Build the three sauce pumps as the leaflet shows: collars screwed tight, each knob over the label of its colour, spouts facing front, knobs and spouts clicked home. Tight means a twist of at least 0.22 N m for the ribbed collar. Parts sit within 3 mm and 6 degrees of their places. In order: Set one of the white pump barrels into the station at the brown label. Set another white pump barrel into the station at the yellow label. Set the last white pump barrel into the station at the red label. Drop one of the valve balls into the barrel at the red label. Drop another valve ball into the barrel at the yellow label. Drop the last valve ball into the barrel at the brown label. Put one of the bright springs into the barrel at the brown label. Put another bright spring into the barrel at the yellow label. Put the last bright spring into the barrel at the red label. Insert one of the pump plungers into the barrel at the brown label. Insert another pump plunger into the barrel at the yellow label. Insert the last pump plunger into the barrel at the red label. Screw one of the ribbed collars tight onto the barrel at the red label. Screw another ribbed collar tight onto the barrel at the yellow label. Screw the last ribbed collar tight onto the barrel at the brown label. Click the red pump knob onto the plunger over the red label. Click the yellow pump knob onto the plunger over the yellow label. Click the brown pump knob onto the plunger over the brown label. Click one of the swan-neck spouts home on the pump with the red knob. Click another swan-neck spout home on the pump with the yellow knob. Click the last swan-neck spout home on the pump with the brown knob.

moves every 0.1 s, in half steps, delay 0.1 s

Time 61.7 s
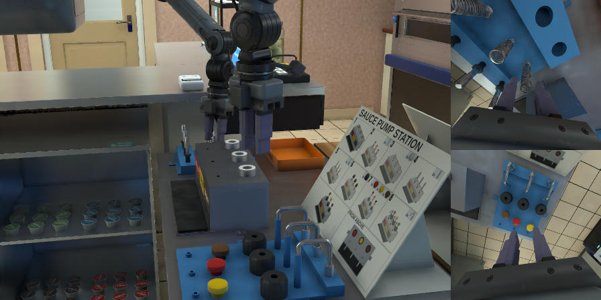C518 R511575480500600500562500422029e462484431 L488619640490598486580500441035e450501683

L500500500
hold
hold
hold
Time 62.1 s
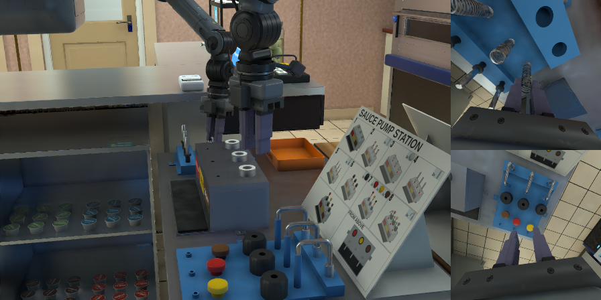C518 R511575480500600500562500422029e462484431 L488619640490598486580500441020e450501683

hold
L500500500500500500495
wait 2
L500482500
L500460500
L502436499
L502422494
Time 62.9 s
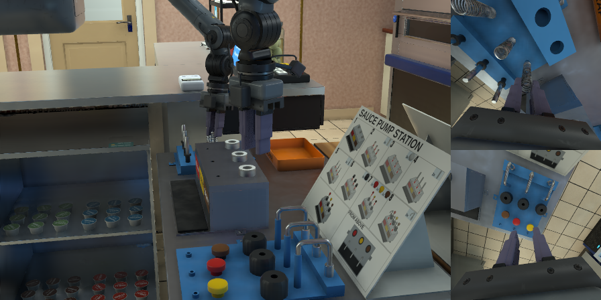C518 R511575480500600500562500422029e462484431 L488613640490599486580500441020e449499685

L504416487
L505414476499498502500e501454504
L509414461499494502500
L513414448499490502500
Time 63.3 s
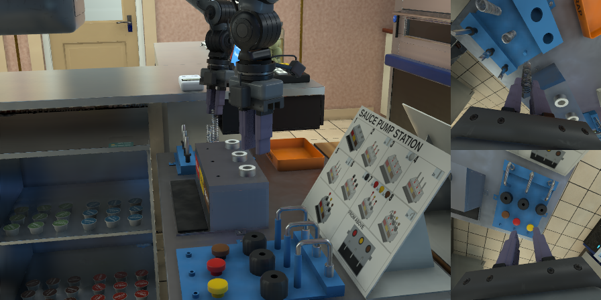C518 R511575480500600500562500422029e462484431 L489594637490598486581500442020e447490687

L515420434499488502500
L518428426500488500500
L519446414500488500500
L519464406500488500500e549486446
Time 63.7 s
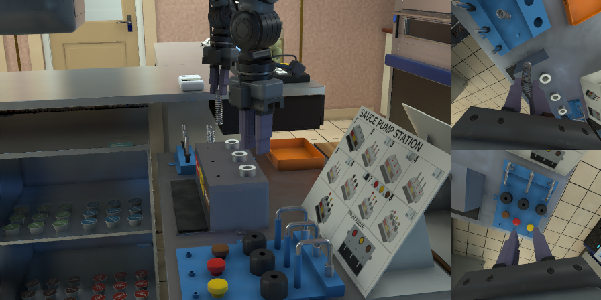C518 R511575480500600500562500422029e462484431 L493577622492598485586500449020e451483683

L522480398500484500500e554492437
L524490397500482500500e554502430
L525498395500482500500e552508430
L522502396498482499500e545510424
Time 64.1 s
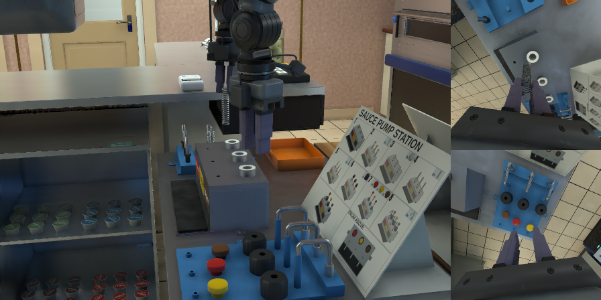C518 R511575480500600500562500422029e462484431 L498573599493599484592500460020e463481670

L524500397498484499500
L524500397500484500500
L524498397500484500500
L522500396500484500500
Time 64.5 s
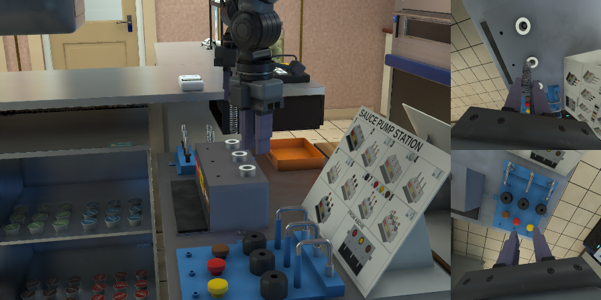C518 R511575480500600500562500422029e462485431 L503573576494598483596501472020e472484652

L524500399501482498500
L523502400501484498500
L519518414498486499500
L515534434498488499500e508520431
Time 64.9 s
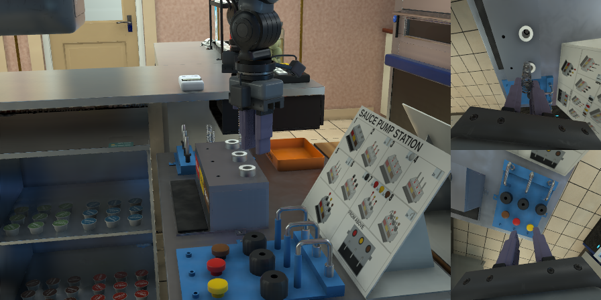C518 R511575480500600500562500422029e462485431 L508574554497598483599501484020e478486632

L509542463
L505540485
L501526498
hold
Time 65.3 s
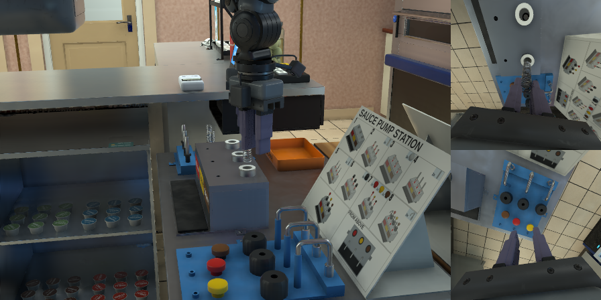C518 R511575480500600500562500422029e462484431 L509583547497598483599501488020e478491621

hold
hold
L501508502
L503516505502500499500
L501518504
